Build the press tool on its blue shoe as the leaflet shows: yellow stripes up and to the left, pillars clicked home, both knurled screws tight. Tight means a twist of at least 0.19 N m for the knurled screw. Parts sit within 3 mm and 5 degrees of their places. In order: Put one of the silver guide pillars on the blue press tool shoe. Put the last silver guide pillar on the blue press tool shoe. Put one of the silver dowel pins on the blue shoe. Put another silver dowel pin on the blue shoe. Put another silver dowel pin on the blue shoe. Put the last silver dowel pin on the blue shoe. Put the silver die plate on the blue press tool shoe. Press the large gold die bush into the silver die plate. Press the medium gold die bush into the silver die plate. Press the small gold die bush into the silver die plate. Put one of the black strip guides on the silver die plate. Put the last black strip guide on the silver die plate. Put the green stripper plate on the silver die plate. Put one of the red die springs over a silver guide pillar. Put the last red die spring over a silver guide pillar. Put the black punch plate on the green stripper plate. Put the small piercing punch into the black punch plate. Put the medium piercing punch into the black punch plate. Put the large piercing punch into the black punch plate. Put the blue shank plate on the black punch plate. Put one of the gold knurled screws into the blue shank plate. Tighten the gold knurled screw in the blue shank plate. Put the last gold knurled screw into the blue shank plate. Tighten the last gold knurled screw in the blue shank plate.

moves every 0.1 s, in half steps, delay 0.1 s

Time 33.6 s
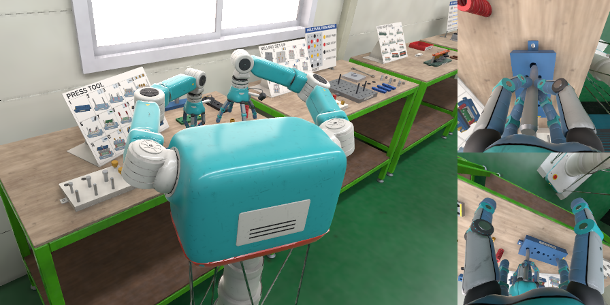C531 R518640546500600499407500462126t500427623i572500623m500572623r428500623e587610557 L477668571500600499600500495009t500510623i512500623m500487623r490500622e449614505

L504502500503500505500t501474481i463498464m502540462r533498471
L506506498505500508500t501474481i463498464m502540462r533498471
L504508500504500507500t501474481i463498464m502540462r533498471
L502512499t501474481i463498464m502540463r533498472
L501516497t501474481i463498464m502540463r533498472
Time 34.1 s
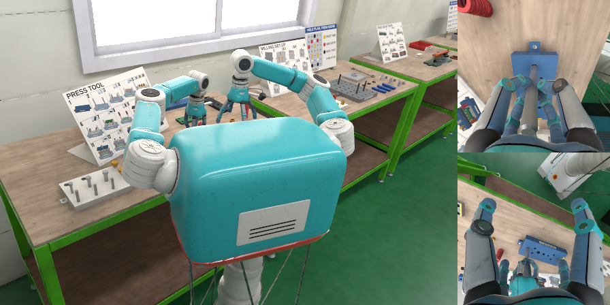C531 R518640546500600499407500462126t500427623i572500623m500572623r428500623e587610557 L477671572496600502600504495009t500510623i512500623m500487623r490500622e449615505

L501518497t501474481i463498464m502540463r533497472
L499518498t501474481i463498464m502540462r533497471
L502520499t501475481i462498464m502540462r533497472
L502518499t501475481i462498464m502540462r533497472
L501514497t501475482i462498464m502540463r533497472
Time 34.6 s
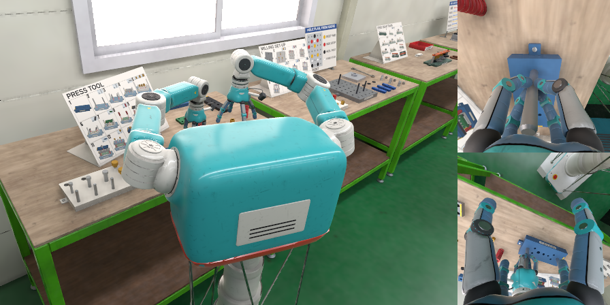C531 R518640546500600499407500462126t500427623i572500623m500572623r428500623e587610557 L477676572496600502600504495009t500510623i512500622m500487623r490500622e450617505

L501518497t501475482i463498465m502540463r533497472
L499524498t501475482i463498465m502540463r533497472
Lt501475482i463498465m502540463r533497472
Lt500473478i464500468m500539465r535500468
hold
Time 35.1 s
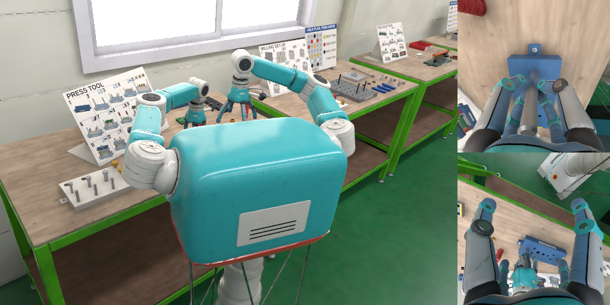C531 R519640545500600499407500462126t500427623i572500623m500572623r428500623e587610557 L477676571496600503600504495009t500510623i512500622m500487623r490500622e450618505

L499522498
hold
hold
L499512498
L499504498
